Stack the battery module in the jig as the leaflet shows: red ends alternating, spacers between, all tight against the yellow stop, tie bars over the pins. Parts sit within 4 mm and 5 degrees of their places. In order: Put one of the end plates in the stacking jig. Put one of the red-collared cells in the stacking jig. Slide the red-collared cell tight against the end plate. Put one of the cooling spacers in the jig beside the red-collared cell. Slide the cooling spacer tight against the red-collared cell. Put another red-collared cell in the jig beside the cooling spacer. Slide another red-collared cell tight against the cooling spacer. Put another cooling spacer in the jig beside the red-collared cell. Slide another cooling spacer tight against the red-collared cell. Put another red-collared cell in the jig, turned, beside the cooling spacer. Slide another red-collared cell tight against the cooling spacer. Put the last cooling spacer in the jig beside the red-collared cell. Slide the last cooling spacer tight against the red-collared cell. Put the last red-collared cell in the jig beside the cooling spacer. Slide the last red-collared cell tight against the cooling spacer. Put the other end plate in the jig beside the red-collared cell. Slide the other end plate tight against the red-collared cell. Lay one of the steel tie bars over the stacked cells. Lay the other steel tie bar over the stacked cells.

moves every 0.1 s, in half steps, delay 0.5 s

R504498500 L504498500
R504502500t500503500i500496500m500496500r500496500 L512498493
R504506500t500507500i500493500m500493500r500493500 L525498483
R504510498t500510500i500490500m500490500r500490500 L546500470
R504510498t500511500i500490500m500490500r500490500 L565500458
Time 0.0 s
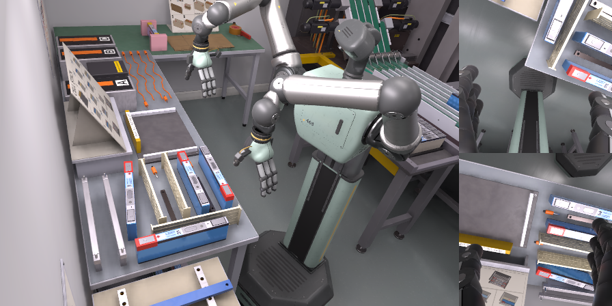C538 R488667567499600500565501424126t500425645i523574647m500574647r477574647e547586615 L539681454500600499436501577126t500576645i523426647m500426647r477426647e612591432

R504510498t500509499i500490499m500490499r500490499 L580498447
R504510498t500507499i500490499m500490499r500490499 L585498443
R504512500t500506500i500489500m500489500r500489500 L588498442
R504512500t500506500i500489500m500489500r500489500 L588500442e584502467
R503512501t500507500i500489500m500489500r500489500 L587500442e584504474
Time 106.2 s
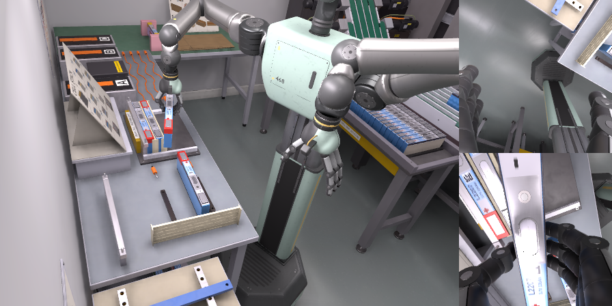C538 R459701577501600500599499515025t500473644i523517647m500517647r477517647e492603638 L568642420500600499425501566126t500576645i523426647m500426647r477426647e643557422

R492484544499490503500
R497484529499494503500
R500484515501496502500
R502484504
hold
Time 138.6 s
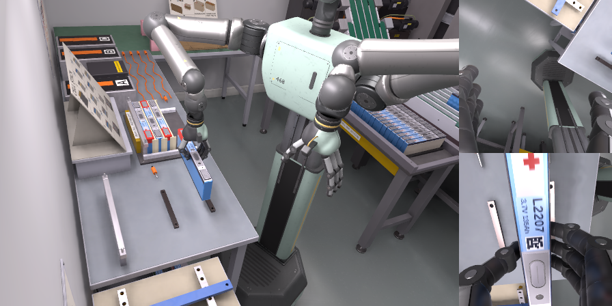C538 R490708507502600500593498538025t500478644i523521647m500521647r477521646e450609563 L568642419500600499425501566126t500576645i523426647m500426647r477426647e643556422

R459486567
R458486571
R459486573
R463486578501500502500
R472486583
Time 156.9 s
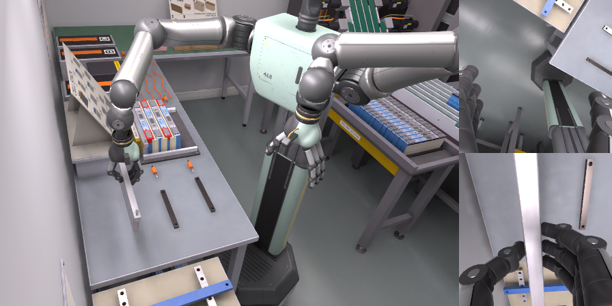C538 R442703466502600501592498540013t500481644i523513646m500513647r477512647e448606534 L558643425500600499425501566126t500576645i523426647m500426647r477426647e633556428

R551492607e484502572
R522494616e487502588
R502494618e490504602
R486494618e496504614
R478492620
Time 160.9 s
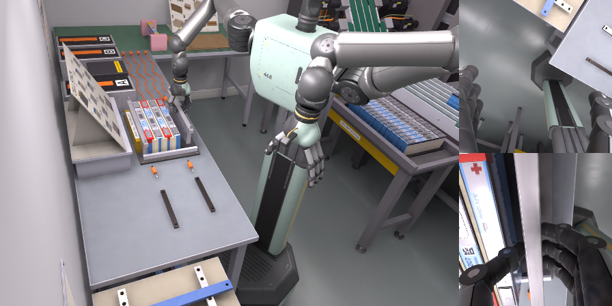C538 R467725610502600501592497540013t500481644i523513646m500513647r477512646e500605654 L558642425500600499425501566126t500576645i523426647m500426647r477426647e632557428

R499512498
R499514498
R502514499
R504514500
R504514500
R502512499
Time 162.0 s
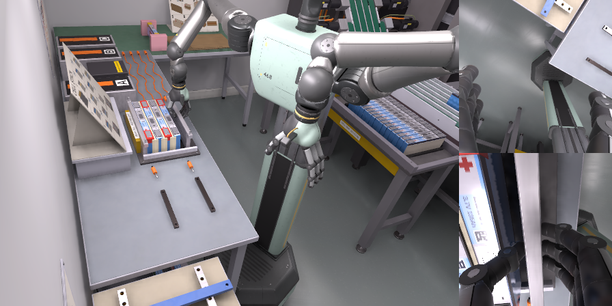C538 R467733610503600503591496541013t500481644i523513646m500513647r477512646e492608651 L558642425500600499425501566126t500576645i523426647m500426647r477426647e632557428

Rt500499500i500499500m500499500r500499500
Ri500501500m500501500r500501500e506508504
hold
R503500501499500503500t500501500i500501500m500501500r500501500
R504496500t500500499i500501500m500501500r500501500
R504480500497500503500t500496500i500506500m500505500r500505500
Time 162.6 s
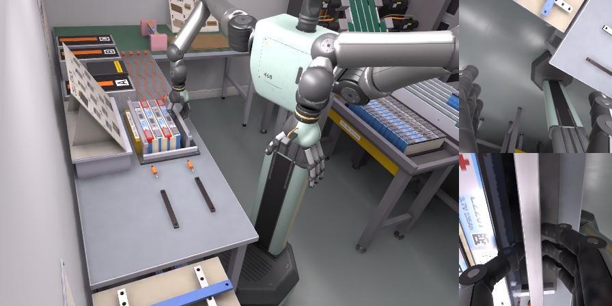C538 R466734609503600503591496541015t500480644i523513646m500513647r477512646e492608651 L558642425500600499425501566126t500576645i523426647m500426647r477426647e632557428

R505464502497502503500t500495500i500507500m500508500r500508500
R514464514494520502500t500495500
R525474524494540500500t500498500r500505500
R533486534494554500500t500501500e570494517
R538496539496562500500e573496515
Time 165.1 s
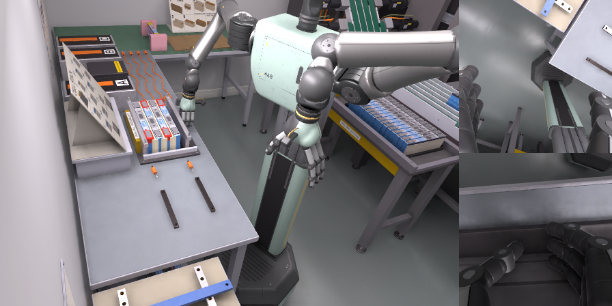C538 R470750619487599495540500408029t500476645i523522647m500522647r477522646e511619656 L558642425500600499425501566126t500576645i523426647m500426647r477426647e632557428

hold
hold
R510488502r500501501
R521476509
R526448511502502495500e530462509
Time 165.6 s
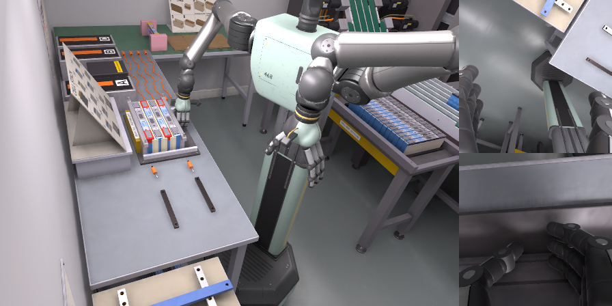C538 R466750617488599495540500408029t500476645i523522647m500522647r477522646e507620656 L558642425500600499425501566126t500576645i523426647m500426647r477426647e632557428

R520418507504500490500r500499500
R512400504505500487500
R507398495505498487500
R501416461505486487500e473460492
R497440425504472490500
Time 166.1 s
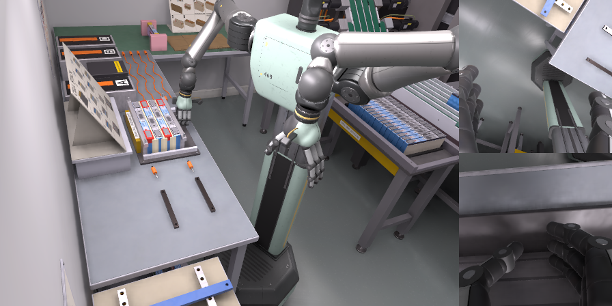C538 R468744618489599495539500408029t500476645i523522647m500522647r477523647e511615657 L558643425500600499425501566126t500576645i523426647m500426647r477426647e632557428

R495470400502464495500
R496490387501458497500
R497496382499456498500e387534456
R499498383499458498500e392538448
R501498383498456501500e385538431
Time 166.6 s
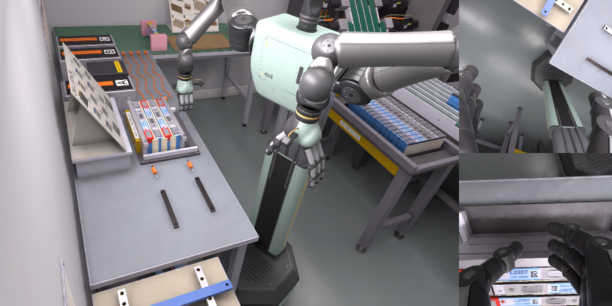C538 R469721611499600499549500413029t500476645i523522647m500522647r477522647e506602655 L558642425500600499425501566126t500576645i523426647m500426647r477426647e632556428

R503498386500456500500
R510498383499456498500
R519498384499458498500
R530498386499456498500
R539498391499456498500
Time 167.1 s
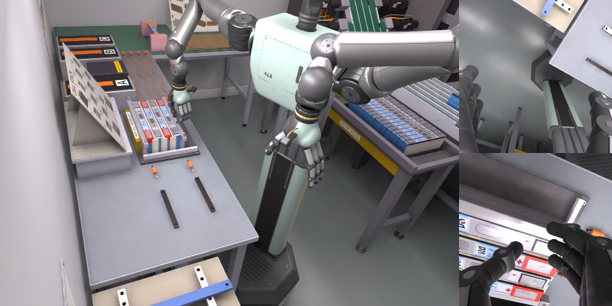C538 R468720580501600499579499439029t500476645i523522647m500522647r477522647e476610642 L558643425500600499425501566126t500576645i523426647m500426647r477426647e632556428

R549498393497458499500e435524358
R556498399497460499500
R563498400499458498500
R569498406501458497500e476520343
R575498408499460498500e491498333
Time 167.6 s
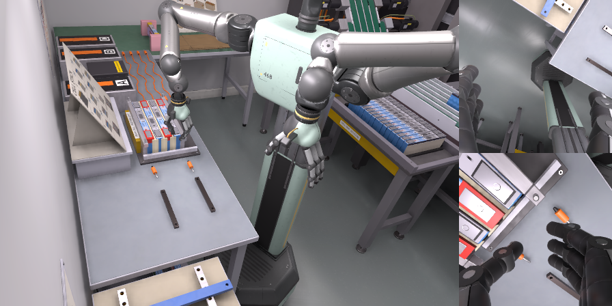C538 R473720548503600500597497476029t500476645i523522647m500522647r477522647e450620611 L558643425500600499425501566126t500576645i523426647m500426647r477426647e632556428

R577502414499462498500e505480334
R576514421500462500500e520494344
R569532432500466500500e530522375
R550558453499478498500e530542421
R529578475499488498500e524554460
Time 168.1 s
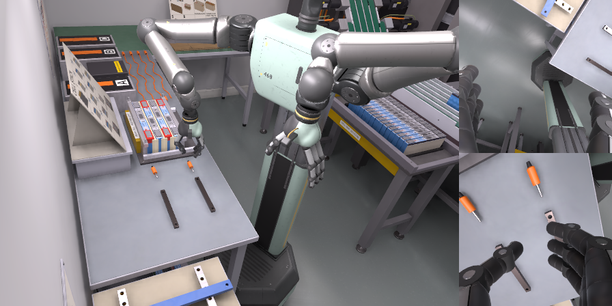C538 R489720521504600501599496514029t500476645i523522647m500522647r477522647e440623569 L558643425500600499425501566126t500576645i523426647m500426647r477426647e632556428

R510584494e517566495
R501580502
R499564503
R501542502
R501522502
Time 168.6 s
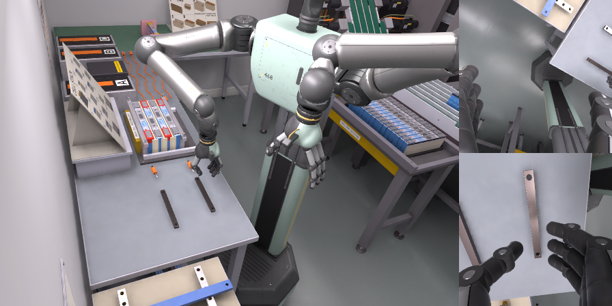C538 R504733505504600503592495539029t500476645i523522647m500522647r477522647e447630540 L558643425500600499425500566126t500576645i523426647m500426647r477426647e633556428

hold
hold
R501498502
hold
hold
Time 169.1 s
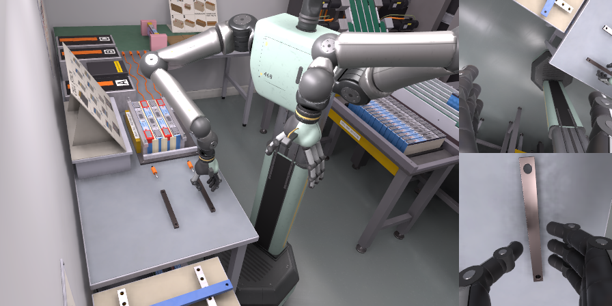C538 R504748505505600503592495539029t500476645i523522647m500522647r477522647e450641541 L558643425500600499425501566126t500576645i523426647m500426647r477426647e633556428

R499500503
hold
hold
R499498503
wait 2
R501514502500498500500
R501530502
R503534503
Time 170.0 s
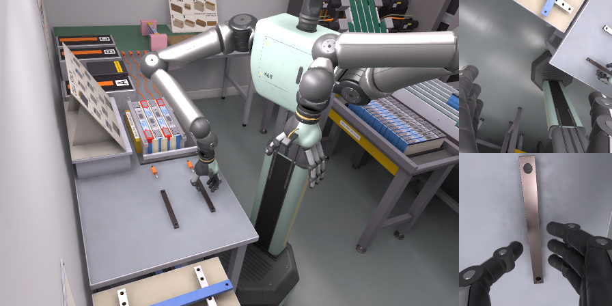C538 R504748505505600502592495539029t500476645i523522647m500522647r477522647e450640542 L558643425500600499425501566126t500576645i523426647m500426647r477426647e632556428

R503530501
R501518502
hold
hold
hold
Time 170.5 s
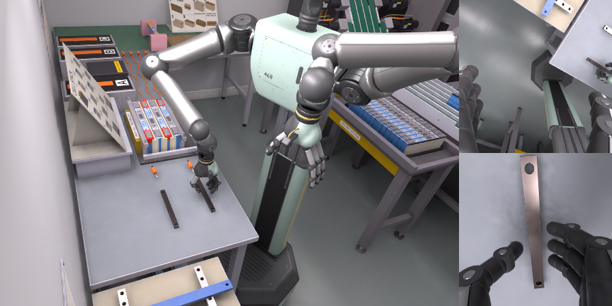C538 R504752505505600503592495540029t500476645i523522647m500522647r477522647e451643542 L558643425500600499425501566126t500576645i523426647m500426647r477426647e632556428

hold
Rt500503501i500496500m500495500r500495500
Rt500504501i500495500m500494500r500494500
Ri500495500m500494500r500494500
Rt500506500i500494500m500494500r500494500
Rt500506500i500495500m500494500r500494500
Rt500506500i500494500m500497500r500493500
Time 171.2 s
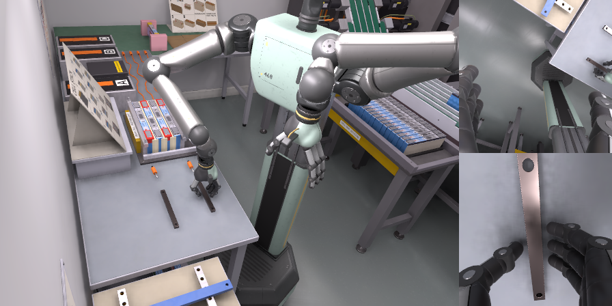C538 R504755505504600503592495540028t500476645i523522647m500522647r477522647e451645542 L558643425500600499425501566126t500576645i523426647m500426647r477426647e632556428

Rt500502499i500499499m500498499r500498499
Rt500514494i500493497m500492496r500492496
Rt500526486i500487494m500485493r500486493
Rt500534480i500481492m500481492r500481491
R501488502i500482492
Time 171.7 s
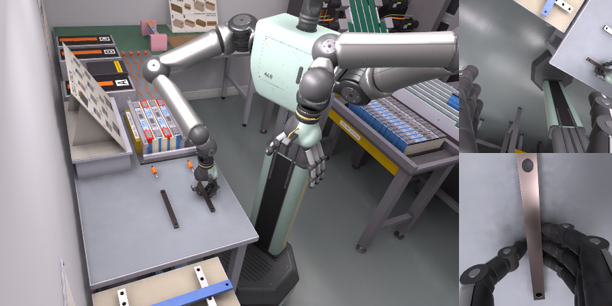C538 R504755505504600502592495540015t500481646i523515647m500515647r477514648e451645542 L558643425500600499425501566126t500576645i523426647m500426647r477426647e632556428

R501470502t500532481
R501442502m500481492
R503414501e481450497
R500398500e481438495
R501392502500500500500e480434500
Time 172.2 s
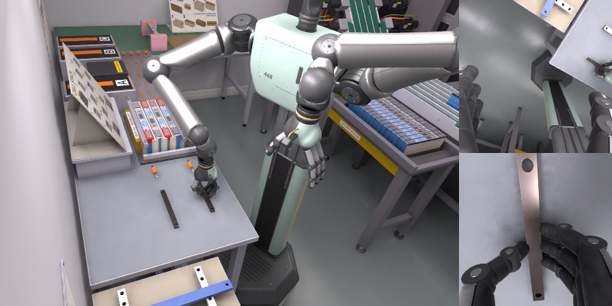C538 R504755505505600503592495540011t500484644i523513646m500513646r477513647e451645542 L558643425500600499425501566126t500576645i523426647m500426647r477426647e632556428

R493394509500502500500e482430508
R481402523500508500500e480414519
R463426548502516499500e474426556
R442462574502524499500e471460607
R427488591500530500500e475482644
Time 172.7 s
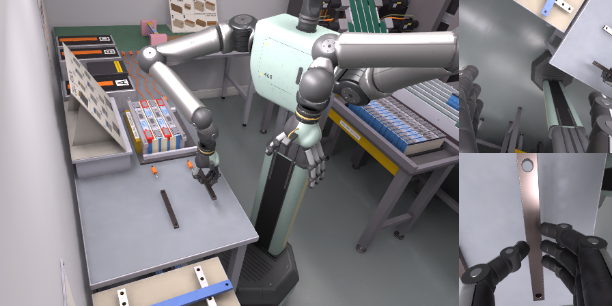C538 R504733505505600502592495540011t500484644i523513646m500513647r477513647e447632542 L558642425500600499425501566126t500576645i523426647m500426647r477426647e633556428

R419496596500534500500e491488660
R421498598500534500500e508492666
R426498598500534500500e526498671
R430498598500532500500
R434498601501532502500
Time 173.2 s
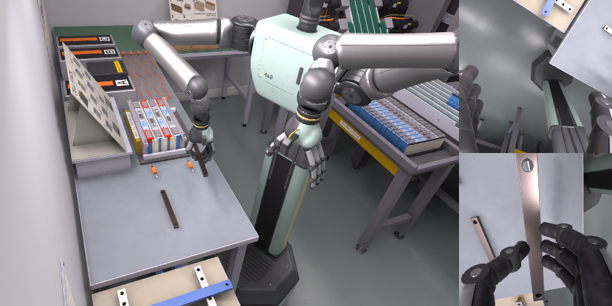C538 R492717519505600501597495523011t500484644i523513646m500513647r477513647e440617564 L558643425500600499425500566126t500576645i523426647m500426647r477426647e633556428

R438496606501534502500
R446496609503534501500
R448498610503534501500
R450498609501534502500
R451498611500534500500e595500584
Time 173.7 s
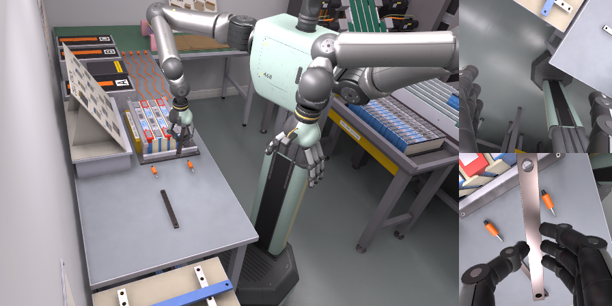C538 R472717546505600499600495492011t500484644i523513646m500513647r477513647e449616610 L558642425500600499425501566126t500576645i523426647m500426647r477426647e633557428

R450496609500534500500e589502567
R448496608501534502500e575498549
R445496607501534502500e557498533
R442498606503536501500e547498526
R442498604503536501500e528500515
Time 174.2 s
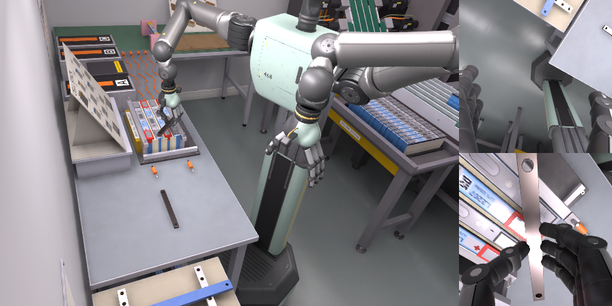C538 R457717577505600498592494461011t500484644i523513646m500513647r477513647e474615641 L558642425500600499425501566126t500576645i523426647m500426647r477426647e632556428

R440496605501536502500e519500509
R437496604501538502500e508498503
R438498601500538500500e490492496
R440496601502536499500
R446496589503532501500
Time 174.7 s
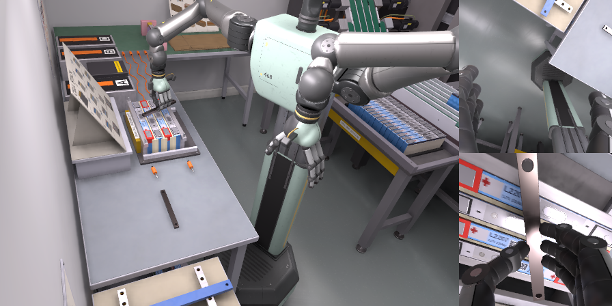C538 R442718606504600497574495433011t500484644i523513646m500513647r477513647e490615650 L558643425500600499425501566126t500576645i523426647m500426647r477426647e632557428

R458500571501526502500
R473508546501516502500
R491514521
R502512504
hold
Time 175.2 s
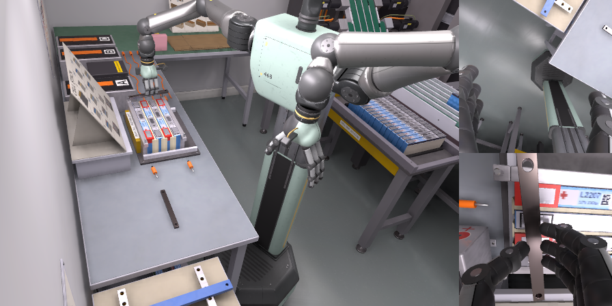C538 R425718634504600495547494412011t500484644i523513646m500513647r477513647e487614649 L558642425500600499425501566126t500576645i523426647m500426647r477426647e632557428

hold
hold
hold
hold
hold
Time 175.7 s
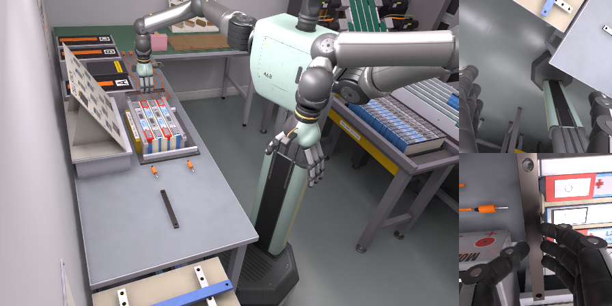C538 R422721640503600495541494409011t500484644i523513646m500513647r477513647e484614647 L558642425500600499425501566126t500576645i523426647m500426647r477426647e632557428

R506496500
hold
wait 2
R506502498498502501500
R507508497t500531482m500481491r500481491
R507510497
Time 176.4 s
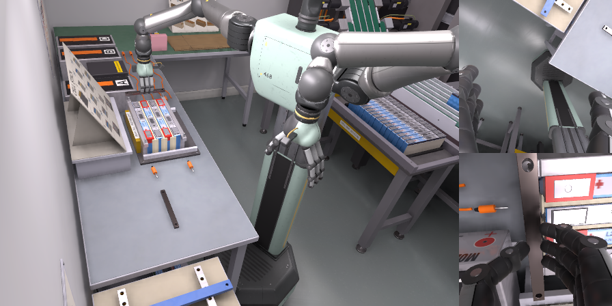C538 R422721640503600495541495409011t500484644i523513646m500513647r477513647e485614647 L558642425500600499425501566126t500576645i523426647m500426647r477426647e632557428

R504508498
R504510500e493510499
R504514500e495512498
R503516501498500501500
R503516501
R504508500
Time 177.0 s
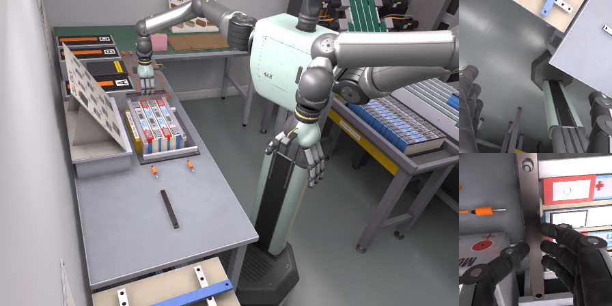C538 R423723639502600494540494408011t500484644i523513646m500513646r477513647e485615647 L558642425500600499425501566126t500576645i523426647m500426647r477426647e632557428

R504500498
hold
hold
R504498500t500517493i500490496m500490496r500490496
R504498498502500499500t500501500i500499500m500499500r500499500
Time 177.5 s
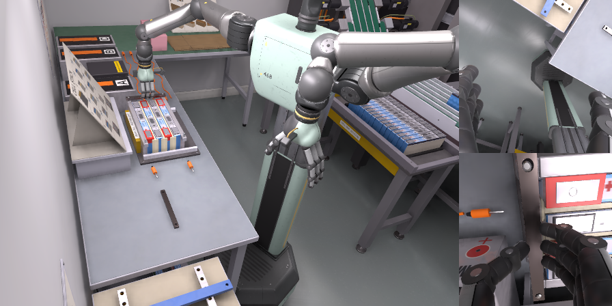C538 R423728639503600494540493409011t500484644i523513646m500513646r477513647e483617646 L558642425500600499425501566126t500576645i523426647m500426647r477426647e632557428

Rt500499500i500501500m500501500r500501500
R503498501503500501500
R503498501t500500499i500501500m500501500r500501500
R503494501i500501500m500501500r500501500
R503480501t500496500i500505500m500505500r500505500
R505464496t500493500i500507500m500507500r500507500
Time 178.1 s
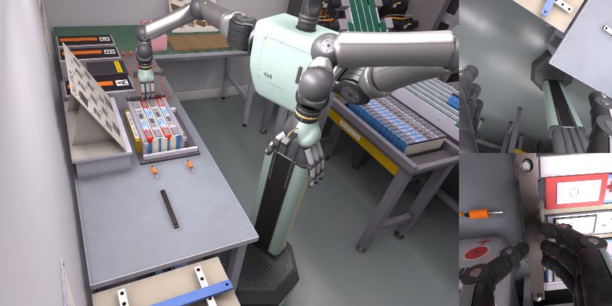C538 R423729639503600495540494409014t500482645i523514647m500514647r477513647e483617646 L558642425500600499425501566126t500576645i523426647m500426647r477426647e632557428

R513460473503492503500t500494500
R523466447509484505500t500497500
R533478417506476504500t500500501e509500507
R538490398503468501500e497506499
R542496387500464500500t500501500
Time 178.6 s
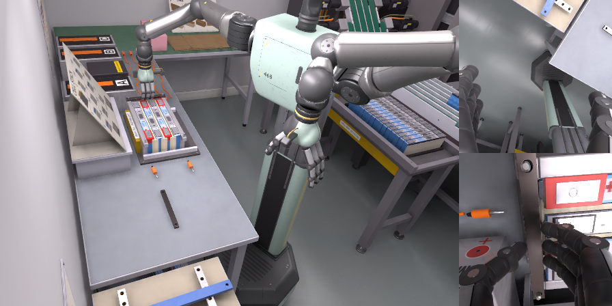C538 R423726639502600495540495408020t500480644i523517647m500517647r477517647e485616647 L558642425500600499425501566126t500576645i523426647m500426647r477426647e632557428

R542498387497466499500
R542500387497466499500
R543500389499464498500e460506476
R544498387499464498500
R542496387499466498500
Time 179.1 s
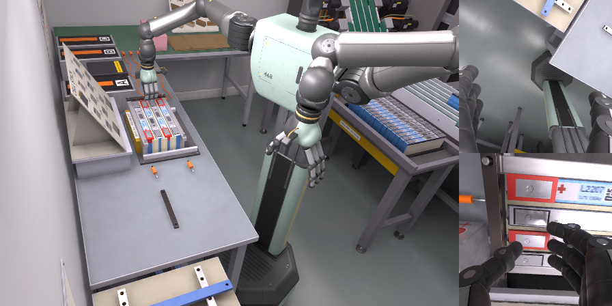C538 R429720619500600500558500419028t500476645i523522647m500522647r477522647e487615648 L558642425500600499425501566126t500576645i523426647m500426647r477426647e632557428

R542498387499468498500
R542498387497468499500
R542498387497466499500
R540498388499468498500
R541496385499468498500
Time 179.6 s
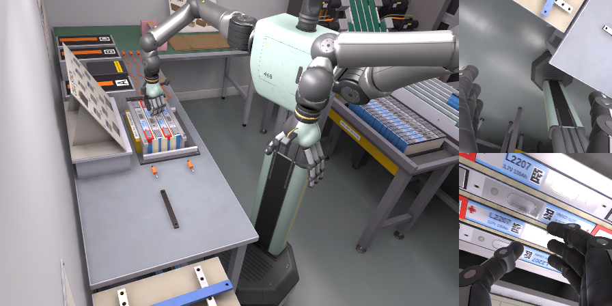C538 R440720588501600500582499442028t500476645i523522647m500522647r477522647e474615640 L558642425500600499425501566126t500576645i523426647m500426647r477426647e632556428

R539498386499468498500
R539498386499468498500e436498382
R538498387499468498500
R536496388499468498500
R538498387499470498500
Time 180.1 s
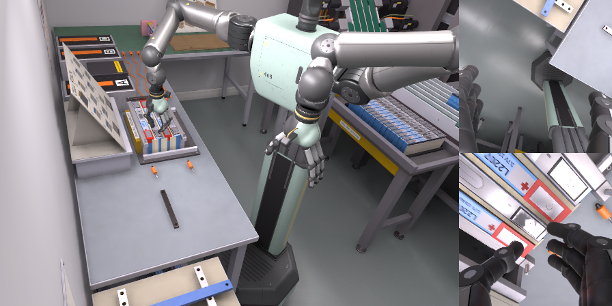C538 R450720557502600500595498470028t500476645i523522647m500522647r477522647e454616619 L558642425500600499425501566126t500576645i523426647m500426647r477426647e632556428

R535498386498470501500
R533498387500470500500e491500368
R531498387499470498500e501496372
R533500387499470498500
R533512391499470498500
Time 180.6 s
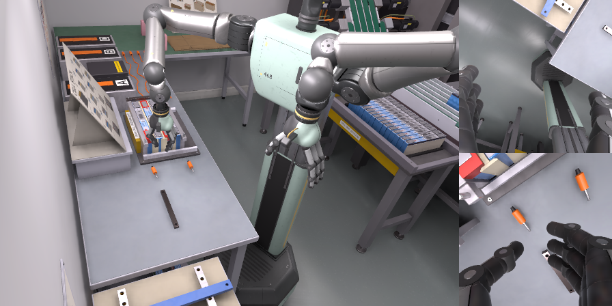C538 R459720526504600501600496500028t500476645i523522647m500522647r477522647e441617586 L558643425500600499425501566126t500576645i523426647m500426647r477426647e632556428

R527528404500474500500
R519554431498482501500
R512576460498490501500
R505586487498496501500
R502584499
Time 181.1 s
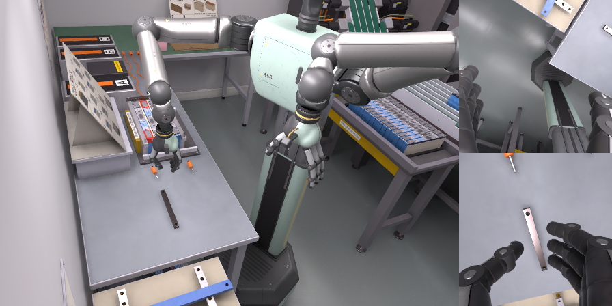C538 R467721494505600502596495528028t500476645i523522647m500522647r477522647e442617551 L558643425500600499425501566126t500576645i523426647m500426647r477426647e633556428

R500566504e512534488
R500546504
R501522502
R501506502
hold
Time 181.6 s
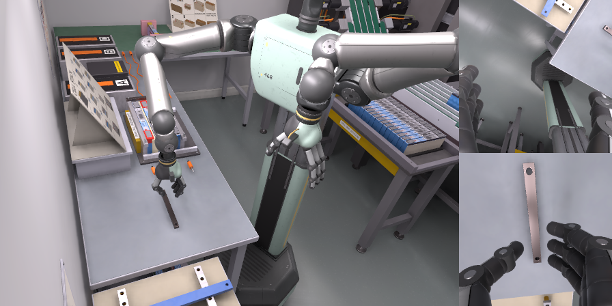C538 R471739481505600503592495539028t500476645i523522647m500522647r477522647e448629537 L558643425500600499425501566126t500576645i523426647m500426647r477426647e633556428

hold
hold
hold
R500498504
R498498505
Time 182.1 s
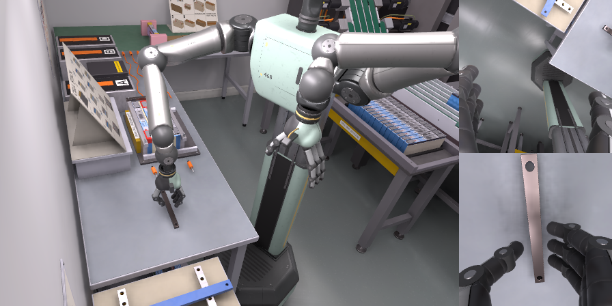C538 R471748481504600502592495539028t500476645i523522647m500522647r477522647e449633536 L558643425500600499425501566126t500576645i523426647m500426647r477426647e633556428

hold
hold
hold
R505514502
R508530503
R506536504499498498500
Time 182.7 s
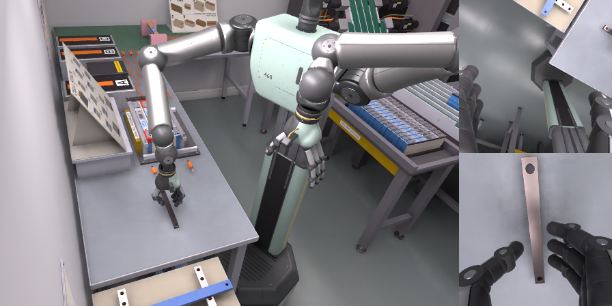C538 R470748481504600502592495539028t500476645i523522647m500522647r477522647e449632537 L558643425500600499425501566126t500576645i523426647m500426647r477426647e633556428

R500528500
R501516502500500500500
hold
R501500502
hold
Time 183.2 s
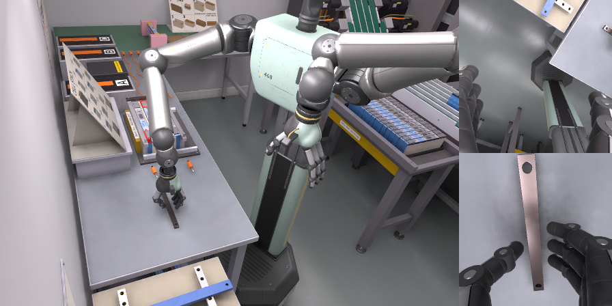C538 R471753482505600502592495539028t500476645i523522647m500522647r477522647e450636536 L558643425500600499425501566126t500576645i523426647m500426647r477426647e633556428

Rt500501500i500498500m500497500r500497500
Rt500504501i500495500m500494500r500494500
Ri500495500
Rt500505500i500495500m500494500r500494500
Rt500506500i500495500m500494500r500494500
Rt500506500i500495500m500494500r500494500
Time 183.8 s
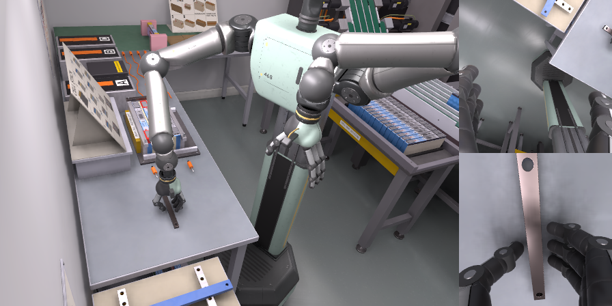C538 R471755482505600502592495540027t500477645i523522647m500522647r477522647e451637535 L558643425500600499425501566126t500576645i523426647m500426647r477426647e633556428

Rt500506500i500495500m500500499r500499499
Rt500507498i500497499m500495498r500495498
Rt500519491i500491496m500488495r500488495
Rt500530482i500484492m500481492r500481492
R502496504t500533479i500482491m500480491r500479491
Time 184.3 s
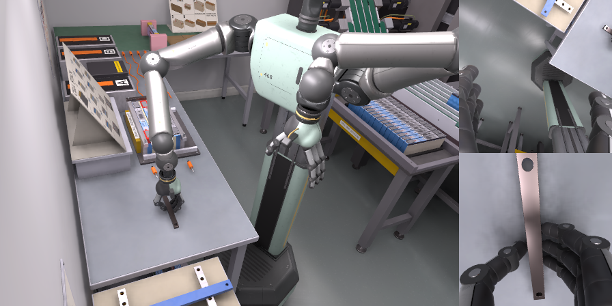C538 R471755482505600502592495540015t500482646i523515647m500514648r477514648e451637535 L558643425500600499425501566126t500576645i523426647m500426647r477426647e633556428

R502480504t500533480i500482492m500480491
R501456502
R500426500t500532481i500481492
R501404502
R501392502e482434510
R500390504500502500500
